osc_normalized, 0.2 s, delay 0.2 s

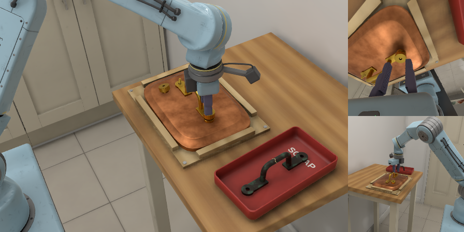R 545 -104 71, -1 -1 -100, -35 -94 1, 32. Camera 198 -744 709, 29 69 -67, 89 -45 -8

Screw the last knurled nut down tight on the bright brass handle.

[-0.020, 0.052, 0.051, 0.000, 0.007, 0.663, 0.08]
